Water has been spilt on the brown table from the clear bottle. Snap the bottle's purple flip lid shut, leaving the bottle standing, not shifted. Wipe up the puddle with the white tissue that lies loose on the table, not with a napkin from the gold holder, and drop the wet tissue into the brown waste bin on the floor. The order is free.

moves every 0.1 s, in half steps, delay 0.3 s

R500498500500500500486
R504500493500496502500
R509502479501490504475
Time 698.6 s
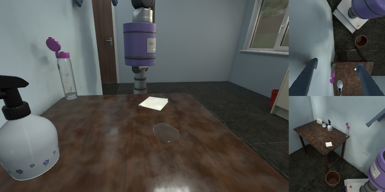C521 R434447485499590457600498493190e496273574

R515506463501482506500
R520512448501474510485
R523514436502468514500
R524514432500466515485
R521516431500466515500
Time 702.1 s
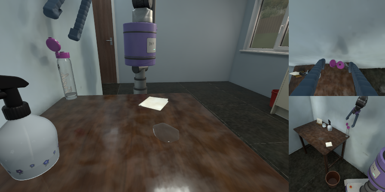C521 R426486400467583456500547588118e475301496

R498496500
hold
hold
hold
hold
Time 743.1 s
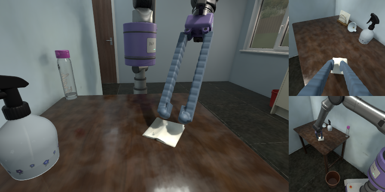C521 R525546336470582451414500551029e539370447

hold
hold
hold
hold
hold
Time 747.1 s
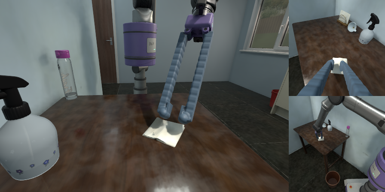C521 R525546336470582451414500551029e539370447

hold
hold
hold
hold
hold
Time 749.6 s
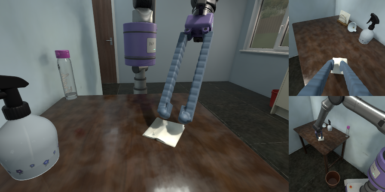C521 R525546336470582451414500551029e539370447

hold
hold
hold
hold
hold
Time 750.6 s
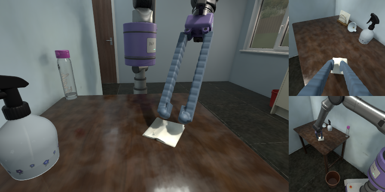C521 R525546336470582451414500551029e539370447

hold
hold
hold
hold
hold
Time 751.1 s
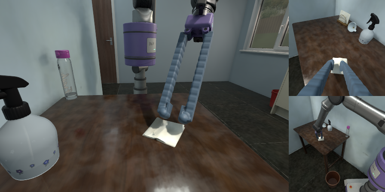C521 R525546336470582451414500551029e539370447

hold
hold
hold
hold
hold
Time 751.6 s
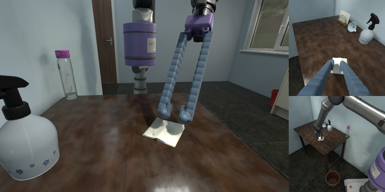C521 R525546336470582451414500551029e539370447

hold
hold
hold
hold
hold
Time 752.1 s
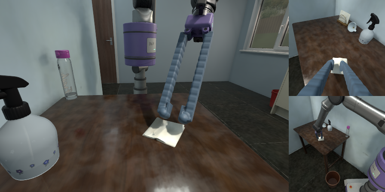C521 R525546336470582451414500551029e539370447

hold
hold
hold
hold
hold
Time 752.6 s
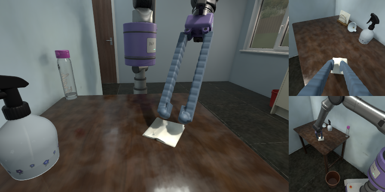C521 R525546336470582451414500551029e539370447

hold
hold
hold
hold
hold
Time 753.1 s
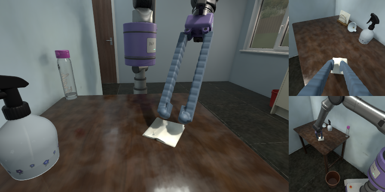C521 R525546336470582451414500551029e539370447

hold
hold
hold
hold
hold
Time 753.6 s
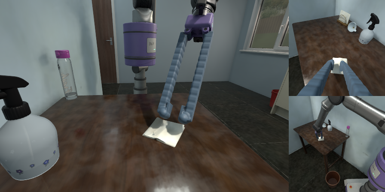C521 R525546336470582451414500551029e539370447

hold
hold
hold
hold
hold
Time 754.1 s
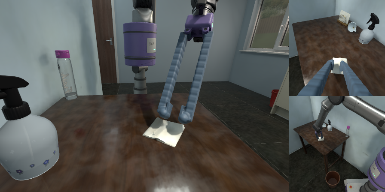C521 R525546336470582451414500551029e539370447

hold
hold
hold
hold
hold
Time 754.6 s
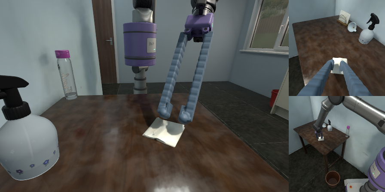C521 R525546336470582451414500551029e539370447

hold
hold
hold
hold
hold
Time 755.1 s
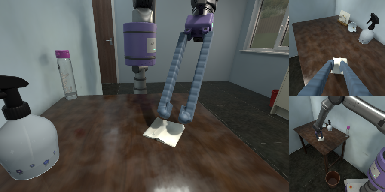C521 R525546336470582451414500551029e539370447

hold
hold
hold
hold
hold
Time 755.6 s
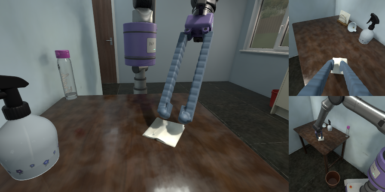C521 R525546336470582451414500551029e539370447

hold
hold
hold
hold
hold
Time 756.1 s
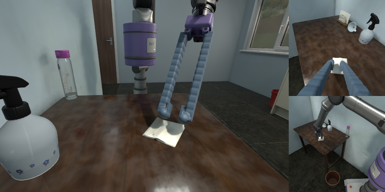C521 R525546336470582451414500551029e539370447

hold
hold
hold
hold
hold
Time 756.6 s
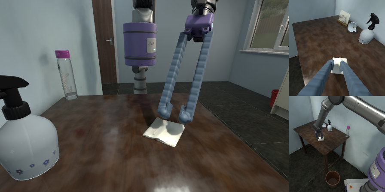C521 R525546336470582451414500551029e539370447

hold
hold
hold
hold
hold
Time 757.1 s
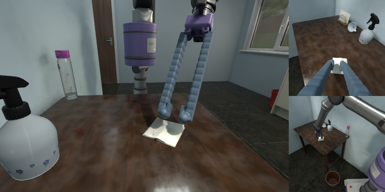C521 R525546336470582451414500551029e539370447

hold
hold
hold
hold
hold
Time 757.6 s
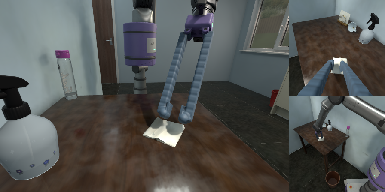C521 R525546336470582451414500551029e539370447

hold
hold
hold
hold
hold
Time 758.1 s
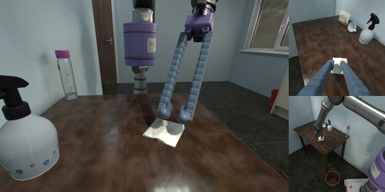C521 R525546336470582451414500551029e539370447

hold
hold
hold
hold
hold
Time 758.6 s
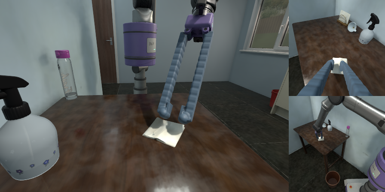C521 R525546336470582451414500551029e539370447

hold
hold
hold
hold
hold
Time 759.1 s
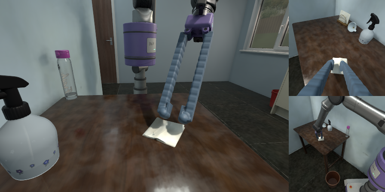C521 R525546336470582451414500551029e539370447

hold
hold
hold
hold
hold
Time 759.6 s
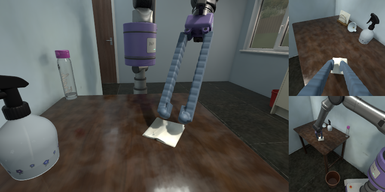C521 R525546336470582451414500551029e539370447

hold
hold
hold
hold
hold
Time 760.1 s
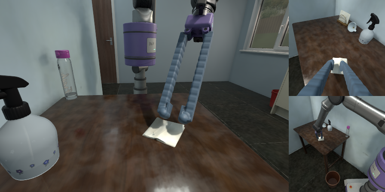C521 R525546336470582451414500551029e539370447

hold
hold
hold
hold
hold
